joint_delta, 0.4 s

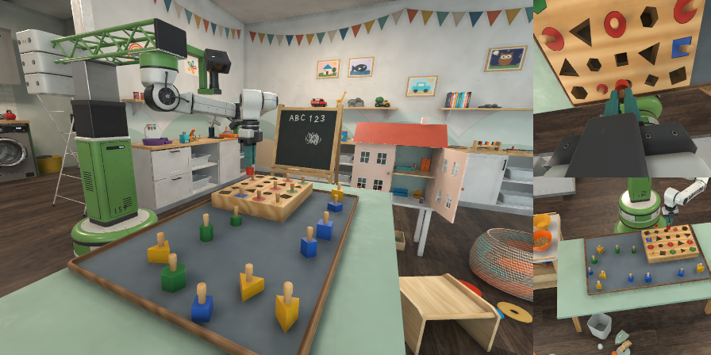R joints -67 82 86 116 -84 -97 -48, 706 62 886, 1 0 -100, 0 -100 0, 12. Torso joints 321. Base. Camera 1152 -730 1050, -41 88 -24, 90 43 3

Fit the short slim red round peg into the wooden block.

R486482539535525522477488
